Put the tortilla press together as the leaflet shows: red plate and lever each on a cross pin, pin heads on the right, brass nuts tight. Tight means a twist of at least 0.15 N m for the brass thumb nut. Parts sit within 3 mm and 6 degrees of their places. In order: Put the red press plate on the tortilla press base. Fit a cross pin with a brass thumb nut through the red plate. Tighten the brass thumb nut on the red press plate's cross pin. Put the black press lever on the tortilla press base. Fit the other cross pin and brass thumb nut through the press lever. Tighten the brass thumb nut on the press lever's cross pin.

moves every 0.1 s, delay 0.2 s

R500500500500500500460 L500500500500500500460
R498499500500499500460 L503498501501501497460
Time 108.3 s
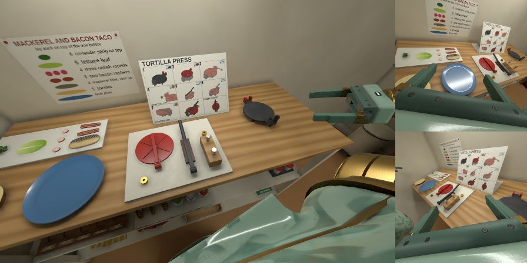C548 R583560329415535539543504590110e620581248 L365559260520542588598494480110e390574162 E472548

R495499501499496500460 L507496502502503493460
R489498503498492500461 L515492504504506486468
R482497506498488501500 L524488507507510477500
R478496507498485501500 L529483509509513471500
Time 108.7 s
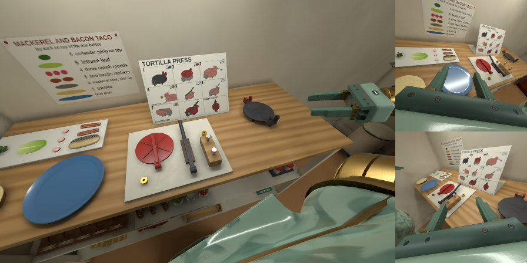C548 R582560329413535535539505592053e620581249 L368558261526538589596487477043e389575163 E472548

R476496507497484500500 L529481509509513469500
R476495507497483501500 L525480509509512468500
R475495506498484501500 L517478508510511466500
R474495506498485501500 L507476507509508465500
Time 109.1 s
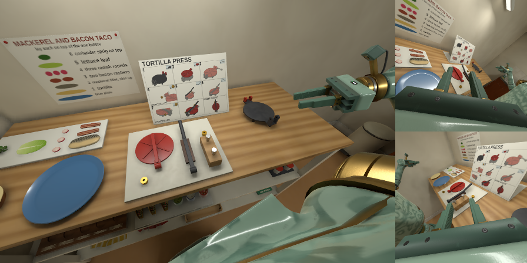C548 R572559332407535513517509598038e624575260 L380551265553510584577452458038e390581170 E472548

R474495506498485501500 L497475507508506465500e513527529
R473495506498486501500 L487477508507503464500
R472495507498487501500 L479480510506501464500
R471495506499489502500 L470485511504499464500
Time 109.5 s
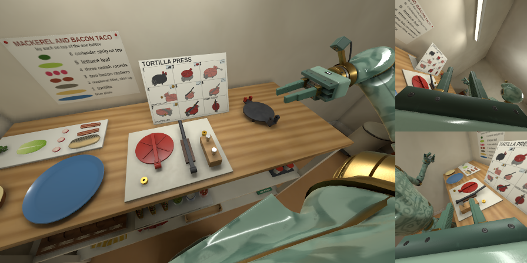C548 R560556335407534489493512599038e625568274 L381540269556470577539428443038e394591181 E472548

R470495506500490503500 L462491514502496463500
R468495507501493504500 L456499518499494463500
R467495508501496505500 L451507523497492464500
R464494510502499507500 L448516527493490465500
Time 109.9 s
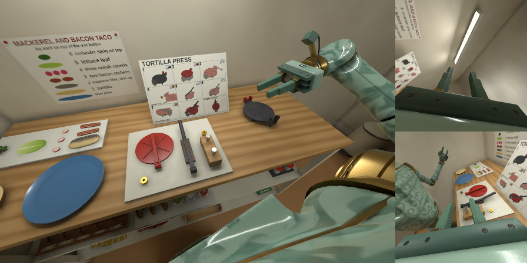C548 R547554338409531473476513596038e624558287 L367535275529442576497420440038e400599191 E472548

R462493512504503509500 L446525531489489466500
R462491516504509511500 L448530535486488468500
R462489520504514513500 L451535538482487470500
R469489523502517513500e499490504 L460534533481487476500
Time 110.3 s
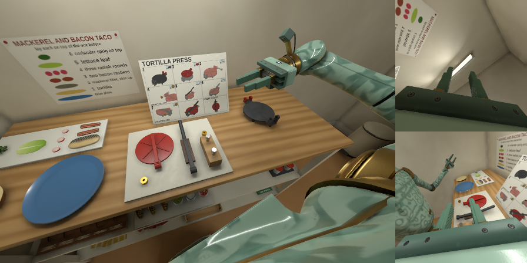C548 R531552343406522474475506597038e622548296 L345543288489447584464423447038e400600196 E472548

R477489523501519512500e500498501 L469527524483488483500
R482490521500519511500 L475523519485489486500
R486491521499519510500 L476524516485489486500e463431495
R489492524497520509500 L475524511483488487500e474441504
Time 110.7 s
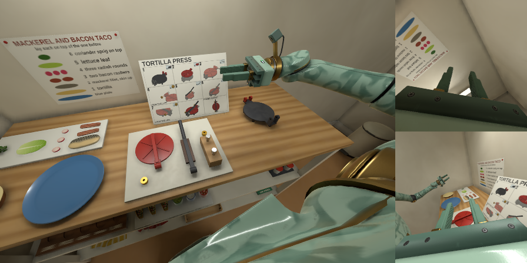C548 R519548353400506498498501600038e621542299 L330556302462477590446427458038e385584190 E472548

R492494525496521509500 L476524507482488487500e482454512
R493496524495522508500 L478524506482488486500e488465517
R492500524491523506500 L482525505480486484500
R491505525488524505500 L486527503477485482500
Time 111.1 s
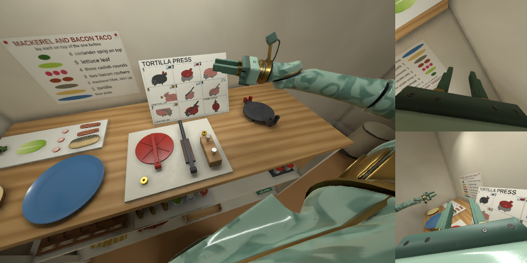C548 R515545363404494528527507596038e621544299 L321566308446506584438430465038e374560192 E472548

R488511521486521501500 L492530499475484479500
R483516514485518497500 L499531493475484477500
R478519506485512493500 L506531485474484477500
R473521497486506489500 L511531477474484477500
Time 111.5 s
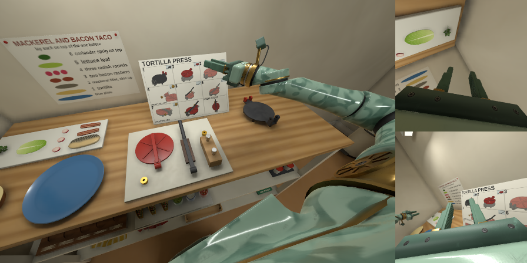C548 R510548373418499557555524580038e617553302 L315578309437548561427438472038e371551204 E472548

R470519491488501485500 L515529469475485477500
R467516486491496483500 L517526462475484476500
R467511483494491482500 L519523454475483475500
R469508483496488482500 L521520449477483475500
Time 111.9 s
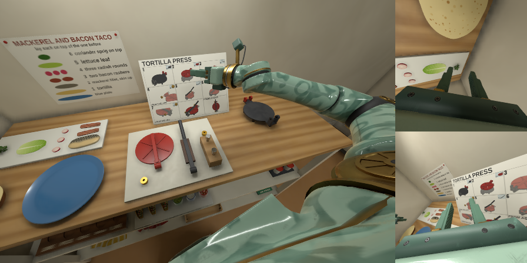C548 R498557372425524561566527570038e608555312 L320591298450583522414455475038e372548216 E472548

R471504483498487482500 L521515445479482475500
R473500483499485482500 L521510442481481474500e500493504
R477497486501485483500 L521505444485480474500e498491499
R481495488502485485500 L520500448487479475500
